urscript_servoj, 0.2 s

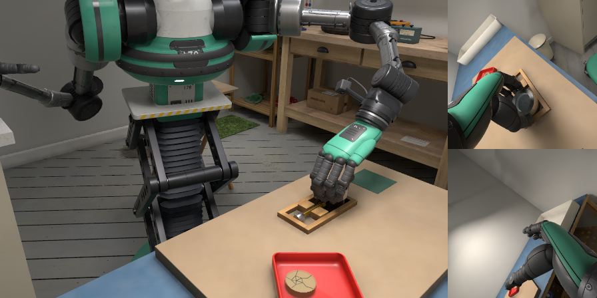R joints -30 2 65 143 -70 48 -143, 318 -385 1099, 70 71 10, 71 -70 4, 96, tips 15 -12 123, 21 106 124, 4 106 125, -13 107 122, -28 104 102. L joints 100 51 -106 89 124 -52 -58, 524 154 878, -1 0 -100, -15 99 0, 50, tips 14 -16 124, 21 -82 125, 4 -80 125, -12 -74 122, -27 -77 109. Torso joints 236. Base. Camera 1026 -290 1248, -84 36 -41, 39 92 1
servoj([-0.5233, 0.0434, 1.1334, 2.5006, -1.2231, 0.8315, -2.4894]) # right
rq_move(0) # right
set_thumb([0.015, -0.012, 0.123]) # right
set_index([0.021, 0.106, 0.124]) # right
set_middle([0.004, 0.106, 0.125]) # right
set_ring([-0.013, 0.107, 0.122]) # right
set_little([-0.028, 0.104, 0.102]) # right
servoj([1.7440, 0.8904, -1.8525, 1.5565, 2.1587, -0.9064, -1.0145]) # left
rq_move(121) # left
set_thumb([0.014, -0.016, 0.124]) # left
set_index([0.021, -0.082, 0.125]) # left
set_middle([0.004, -0.080, 0.125]) # left
set_ring([-0.012, -0.074, 0.122]) # left
set_little([-0.027, -0.077, 0.109]) # left
set_torso([0.236])
set_base([0.000, 0.000, 0.0000])

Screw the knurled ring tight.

servoj([-0.5228, 0.0421, 1.1360, 2.5001, -1.2193, 0.8336, -2.4909]) # right
servoj([1.6796, 0.7283, -1.7745, 1.2984, 2.2821, -1.2608, -1.5086]) # left
rq_move(162) # left
set_thumb([0.019, -0.044, 0.118]) # left
set_index([0.020, -0.062, 0.122]) # left
set_middle([0.004, -0.070, 0.123]) # left
set_base([0.000, 0.000, 0.0003])
